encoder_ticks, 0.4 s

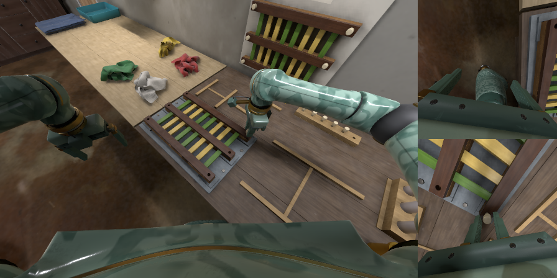R joints 78 39 -80 105 109 -111 11, 472 -171 74, 1 0 -100, 100 0 1, 26. L joints 67 74 -62 129 118 -114 113, 376 323 128, 0 0 -100, 39 -92 0, 110. Torso joints 296. Base. Camera 152 -2 518, 54 -2 -84, -3 -100 0
2932,2496,1143,3246,3288,784,2169,26,2805,2888,1343,3514,3395,756,3334,110,296,0,0,2048

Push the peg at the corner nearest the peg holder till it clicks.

2960,2503,1145,3258,3326,769,2181,26,2805,2887,1343,3513,3395,756,3334,110,296,0,0,2048
